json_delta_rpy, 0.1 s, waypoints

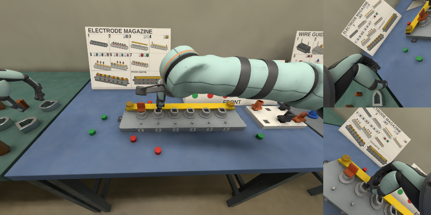R 613 -18 95, 14 13 -98, 99 1 14, 23, tips 13 21 104, 17 56 106, 3 57 105. L 563 343 136, 0 0 -100, -98 21 0, 35, tips 13 -15 105, 17 -63 106, 4 -63 105. Base. Head -3 18. Camera 294 -3 341, 76 -5 -65, -5 -100 2

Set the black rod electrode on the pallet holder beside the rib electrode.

{"right": {"position": {"x": 1.2, "y": 4.5, "z": -5.7}, "rotation": {"roll": 0.3, "pitch": -0.2, "yaw": 0.1}, "grip": 0.10, "thumb": {"thumb_x": 1.2, "thumb_y": 19.0, "thumb_z": -4.7}, "index": {"index_x": -0.5, "index_y": -13.4, "index_z": -4.0}, "middle": {"middle_x": 0.2, "middle_y": -6.2, "middle_z": -2.0}}, "left": {"position": {"x": 0.0, "y": -0.6, "z": 0.2}, "grip": 0.45, "thumb": {"thumb_x": 0.3, "thumb_y": 1.1, "thumb_z": -0.5}, "middle": {"middle_x": 0.0, "middle_y": 0.5, "middle_z": -0.1}}, "base": {"forward": -0.1, "left": -0.4, "turn_left": 0.0}, "head": {"pan": -0.1, "tilt": 0.3}}
